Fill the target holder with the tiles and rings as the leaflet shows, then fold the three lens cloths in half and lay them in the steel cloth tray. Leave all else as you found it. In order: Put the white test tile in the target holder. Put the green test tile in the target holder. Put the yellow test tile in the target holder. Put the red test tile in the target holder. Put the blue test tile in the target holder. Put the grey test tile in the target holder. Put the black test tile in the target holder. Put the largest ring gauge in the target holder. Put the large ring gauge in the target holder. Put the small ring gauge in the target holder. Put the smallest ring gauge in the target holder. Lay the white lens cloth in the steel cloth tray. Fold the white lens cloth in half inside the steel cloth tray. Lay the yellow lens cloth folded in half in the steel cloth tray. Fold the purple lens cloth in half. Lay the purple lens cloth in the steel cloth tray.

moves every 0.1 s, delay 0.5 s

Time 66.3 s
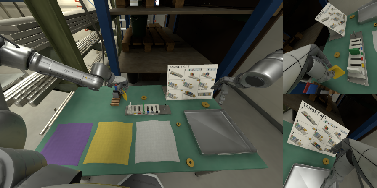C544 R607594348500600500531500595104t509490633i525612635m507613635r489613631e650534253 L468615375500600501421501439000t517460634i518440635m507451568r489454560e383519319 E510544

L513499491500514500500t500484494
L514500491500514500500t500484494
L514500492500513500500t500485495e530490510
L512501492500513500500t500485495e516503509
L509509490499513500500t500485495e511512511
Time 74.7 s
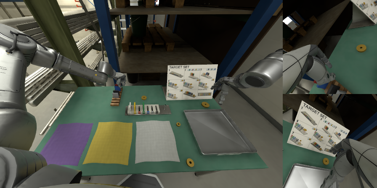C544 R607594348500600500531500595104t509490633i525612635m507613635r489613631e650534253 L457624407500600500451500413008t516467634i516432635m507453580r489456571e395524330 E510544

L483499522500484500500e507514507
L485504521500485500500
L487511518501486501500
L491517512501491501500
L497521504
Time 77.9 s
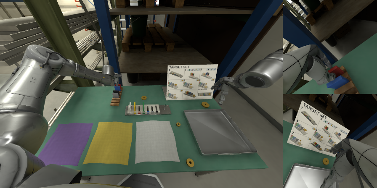C544 R607594348500600500531500595104t509490633i525612635m507613635r489613631e650534252 L443638428500600500500500400008t516467634i516432635m507453580r489456571e403541337 E510544

Li500505500
Lt500499500i500502499
Lt500493498i501508497m500500498r500500499
Lt501486495i502513494m500500496r500500497
Lt502484494i503515494
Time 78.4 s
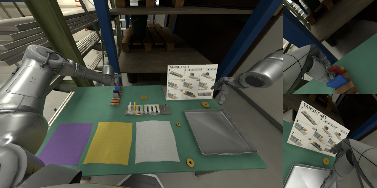C544 R607594348500600500531500595104t509490633i525612635m507613635r489613631e650534252 L443638428500600500500500400001t516463634i517438636m507453580r489456571e403541337 E510544

Lt501483494i503516494m500500497r500500497
Lt501484495m500500497r500500497
Lt501485495m500500497r500500497
Lt501485495m500500497r500500497
Lt501484495m500500497r500499497
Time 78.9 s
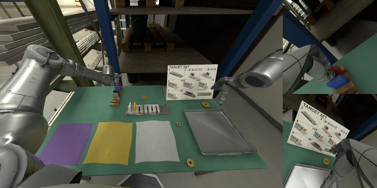C544 R607594348500600500531500595104t509490633i525612635m507613635r489613631e650534252 L443639428500600500500500400000t517461634i517440635m507453577r489456569e403541337 E510544

L500497499t501484495m500500497r500499497
L500493499t501484495m500500497r500499497
L499485498t501484494m500500497
L499477498t501485494m500499497r500499498
L499470499t501485494
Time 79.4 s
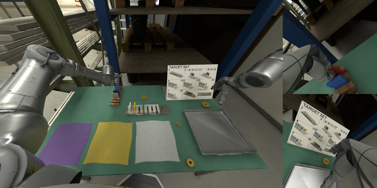C544 R607594348500600500531500595104t509490633i525612635m507613635r489613631e650534252 L443638428500600500500500400000t517461634i518440635m507452573r489456565e403541337 E510544

L500465499t501485494r500499499
L501464497500501500500t501485495e502476497
L502465495500502500500t501484495e502475496
L507473490500506500500t501484495
L513484483499511500500t501484495
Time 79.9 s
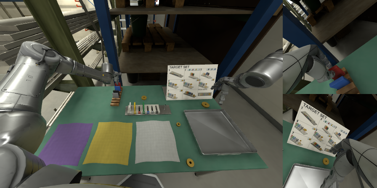C544 R607594348500600500531500595104t509490633i525612635m507613635r489613631e650534252 L443631428500600500500500400000t517461634i518440635m507452568r489454561e401535335 E510544

L515493479499514500500t502484495
L516497478500515500500t502484494
L516500478500515500500t502484494
L517501478499515500500t502484494
L517500478499514500500t502485494
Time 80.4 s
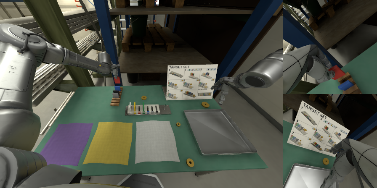C544 R607594348500600500531500595104t509490633i525612635m507613635r489613631e650534253 L445615425500600501493501400000t517461634i518440635m507451568r489454560e399524332 E510544

L517500478500514500500t502485495
L517500478500515499500t502485495
L517500478499515499500t502484495e505492500
L516500478499515500500t502484495e507490501
L517500478500515500500e507491501
